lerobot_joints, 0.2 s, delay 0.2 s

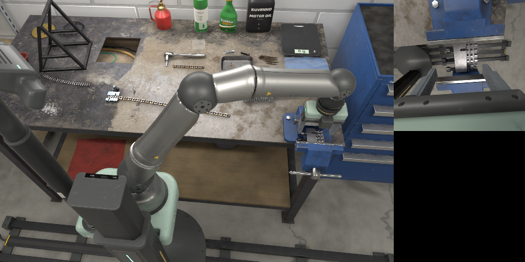R joints 69 29 -6 74 6 76 -76, 217 -553 148, 5 -1 -100, 0 -100 1, 86. Torso joints 410. Base. Camera -382 -278 977, 56 10 -82, 11 -99 -4
{"j1.pos": 69.4, "j2.pos": 29.0, "j3.pos": -6.0, "j4.pos": 74.0, "j5.pos": 5.9, "j6.pos": 76.1, "j7.pos": -76.2, "grip.pos": 78, "t1.pos": 410.2, "forward.pos": 0.0, "left.pos": 0.0, "turn_left.pos": 0.0}

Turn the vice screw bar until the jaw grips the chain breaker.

{"j1.pos": 88.6, "j2.pos": 24.7, "j3.pos": -0.5, "j4.pos": 83.9, "j5.pos": 30.3, "j6.pos": 73.2, "j7.pos": -98.5, "grip.pos": 16, "t1.pos": 410.1, "forward.pos": 0.0, "left.pos": 0.3, "turn_left.pos": 0.0}
